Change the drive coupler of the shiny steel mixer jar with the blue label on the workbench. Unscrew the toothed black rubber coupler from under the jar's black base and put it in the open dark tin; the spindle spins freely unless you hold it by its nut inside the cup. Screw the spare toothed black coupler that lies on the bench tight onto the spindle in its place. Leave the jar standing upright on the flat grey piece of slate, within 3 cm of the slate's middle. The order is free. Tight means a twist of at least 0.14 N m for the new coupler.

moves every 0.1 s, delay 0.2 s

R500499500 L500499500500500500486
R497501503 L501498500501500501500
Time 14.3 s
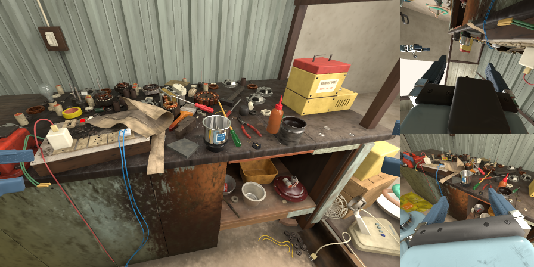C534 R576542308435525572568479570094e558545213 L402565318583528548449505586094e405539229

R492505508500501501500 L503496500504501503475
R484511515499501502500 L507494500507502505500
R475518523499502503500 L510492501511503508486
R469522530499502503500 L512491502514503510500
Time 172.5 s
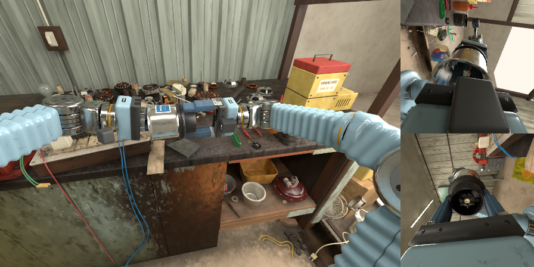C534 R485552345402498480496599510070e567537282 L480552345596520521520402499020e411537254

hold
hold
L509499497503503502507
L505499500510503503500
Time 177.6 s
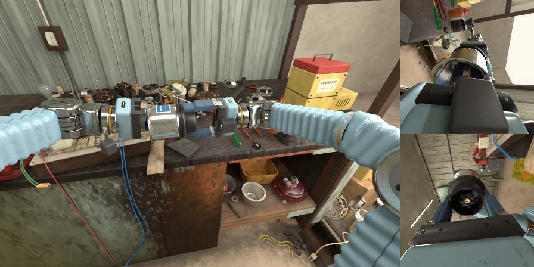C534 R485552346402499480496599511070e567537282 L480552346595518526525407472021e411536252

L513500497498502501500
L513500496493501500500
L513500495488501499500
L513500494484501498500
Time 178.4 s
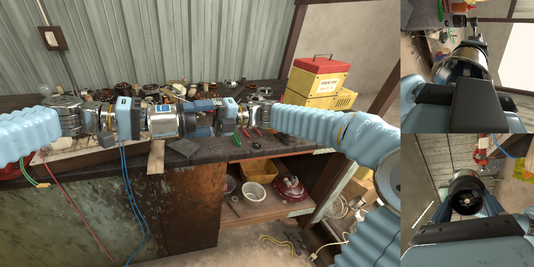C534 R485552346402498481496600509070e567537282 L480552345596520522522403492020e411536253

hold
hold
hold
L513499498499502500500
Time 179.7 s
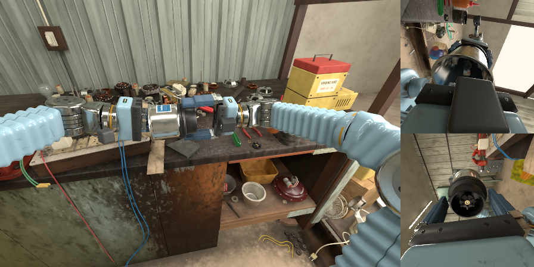C534 R485552346402500481497599512094e567537282 L481552345596518519519402497020e411537255

R521498502 L499499499518500503500
R523498503500501501460 L500499499534500506500
R517498503500507501460 L500498499542500508500
R508498503500514502460 L500498500543500508500
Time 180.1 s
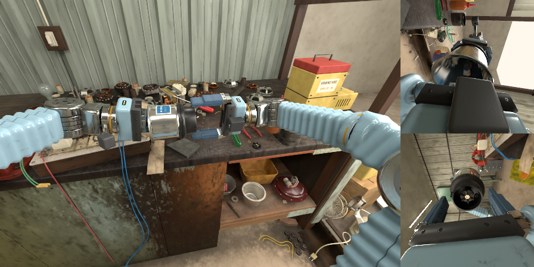C535 R492552347402499482497599512092e568537281 L481553345596517523523406473020e411536252

R503498502500517502460 L499498500543500508500
R502498503500518502460 L499499500543500508500
R501498503500518502473 L499499500543500508500
R501498502500519502500 L500498500544500508500
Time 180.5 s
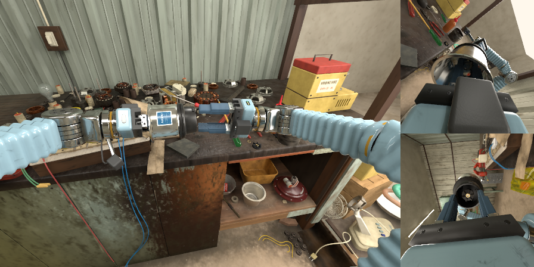C534 R495552349400496504497599512034e569535270 L481553345594511532532442425020e412535248

R501498501500519502500 L500498500544500508500
R502498501499518502500 L500498499544500508500
R502499502499518502500 L500498499543500508500
R502499502500517502500 L500497500544500508500
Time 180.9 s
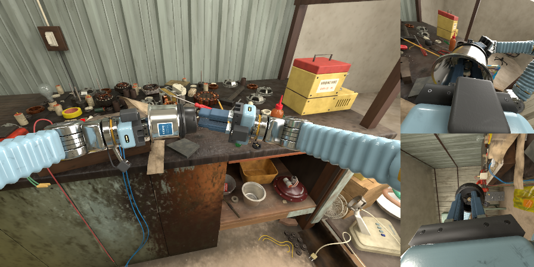C534 R495551350405493530497599513021e569534257 L481553346594500535535500406020e412535248

R501499500500511501500 L500497500544500508500
L500498500540500507500
R500498499500501500500 L500498499527500504500
hold
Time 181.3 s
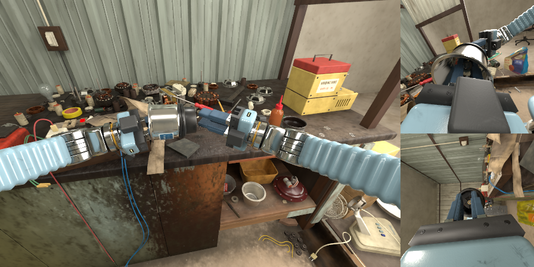C534 R496552351411492545497599513021e569535250 L481552346594491532532552421020e411536251

hold
hold
R495500498496500499500 L500498499500499500500
R491500498492500499500
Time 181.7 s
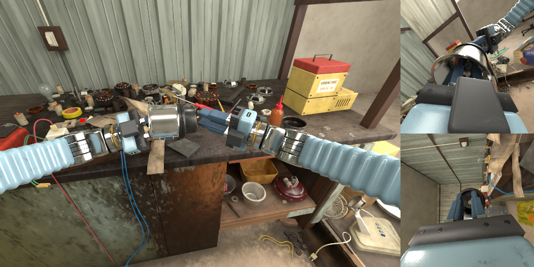C534 R496551351411492545497599513021e569535250 L481552346595488530531565430020e410536253

R489499497494500499500
R491499498
R493499498
R494499498
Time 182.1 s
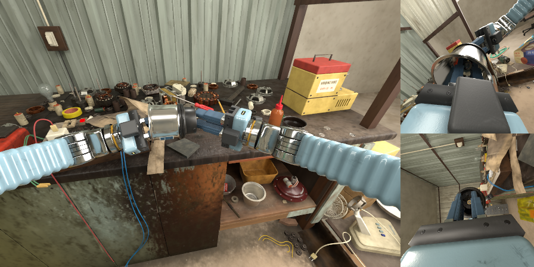C534 R492552350411496545498600505021e569535249 L481552346594488531531565431020e410536252

R494498498 L502498499
R494498497 L505498499500501500500
R492498497 L508498500500502501500
R490498496500499500500 L510498500500503502500
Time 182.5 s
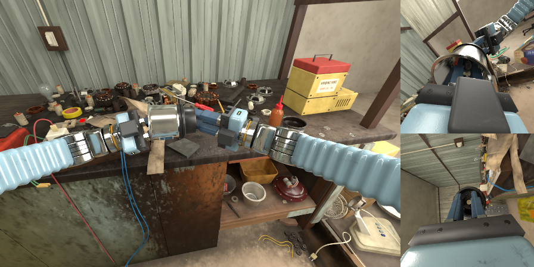C534 R490552350411496546499600505022e568535249 L480552346594488531531565430020e410536252

R487498495 L512498499500504503500
R486498494500498500490 L515498499500504503500
R484498494 L517498499500505503500
R482497493 L519498499500505503500
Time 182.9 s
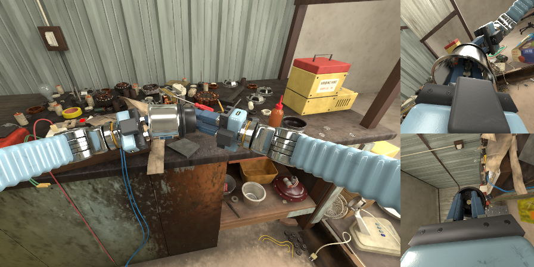C534 R490552350412497548499600505022e568535249 L480552346595491529527565429020e410537253

L519498499
L519498499501503501500
hold
hold
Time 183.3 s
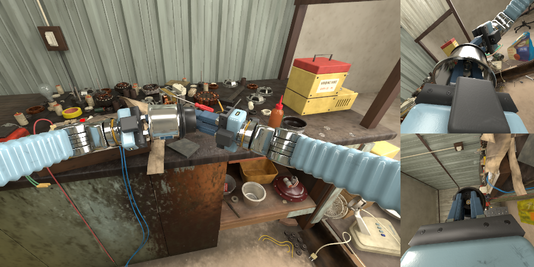C534 R490552351413497549500600504019e568535248 L481552346597495525522566428020e409537255

hold
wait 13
R479495491517495504500 L521498499484502497500
R477493491534495506500 L523498499467502494500
R476492490545495507500 L525498500456501491500
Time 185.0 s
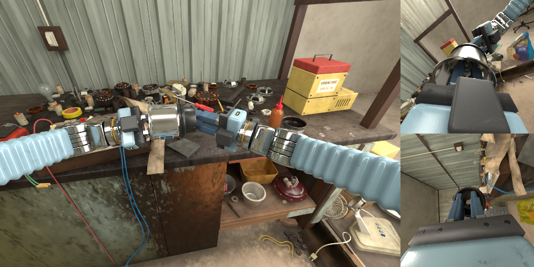C534 R490552351413493549498599511019e569535250 L481552346597496524522560423020e409537256

R500499499500500500500 L500499499500500500490
L500499499518501504490
L503496500512500502490
hold
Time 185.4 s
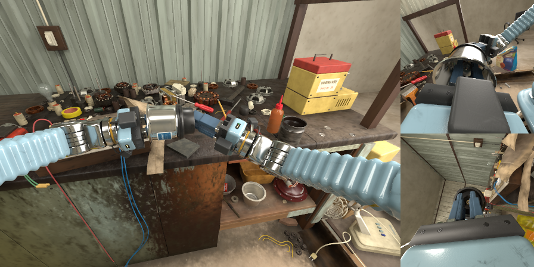C535 R490552350414482547495596528012e569534254 L479553346597498525523548415021e410537253

hold
hold
hold
R504497498501497499500 L504497496501500498500
R510496497501495498510 L505496494501500497500
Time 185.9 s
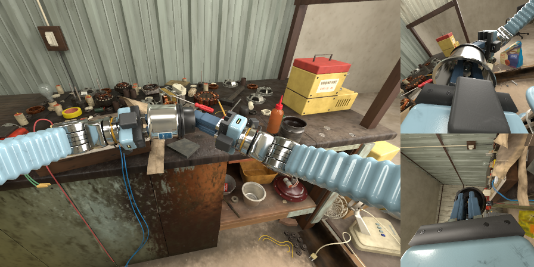C534 R491552351414484549495597523012e569535252 L480553347597497526523550416020e410537255

R512496498 L503496494
R510498500500498499500 L500497497497501499500
R505498500499497499500 L499498499478500496500
R502499500498496499500 L500498499457500492500
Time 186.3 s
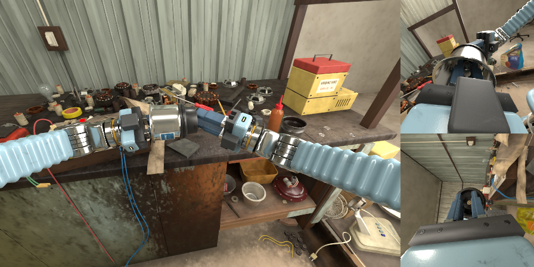C534 R493551350412485545496597524022e569535252 L482552345597495526525550417020e410537254

R500499499497495498500 L500498499446500490500
R500499500496495498500 L500498499445500489500
R500499500496495498500 L500498499445500489500
R500499499496495498500 L500498498445500490500
